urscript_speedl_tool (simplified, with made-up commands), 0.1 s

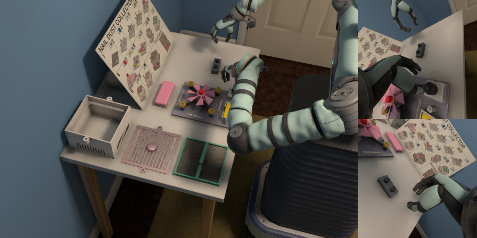R 181 1068 1260, 0 100 0, -100 0 -2, 30, tips 13 18 104, 20 60 105, 5 60 105. L 204 1103 1048, 0 100 0, 52 -1 -86, 37, tips 12 -14 104, 20 -64 105, 5 -64 105. Base. Camera 1166, 1 78 62, 100 -1 0

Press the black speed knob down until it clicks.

right: speedl(in_tool([0.000, -0.003, -0.001, 0.00, 0.00, 0.00]), a=5)
right: rq_move(161)
right: set_thumb([0.000, 0.000, 0.000])
right: set_index([0.000, 0.000, 0.000])
right: set_middle([0.000, 0.000, 0.000])
left: speedl(in_tool([0.003, 0.001, 0.022, 0.00, 0.00, 0.00]), a=5)
left: rq_move(137)
left: set_thumb([0.000, 0.000, 0.000])
left: set_index([0.000, 0.000, 0.000])
left: set_middle([0.000, 0.000, 0.000])
set_base([0.000, 0.000, 0.00])
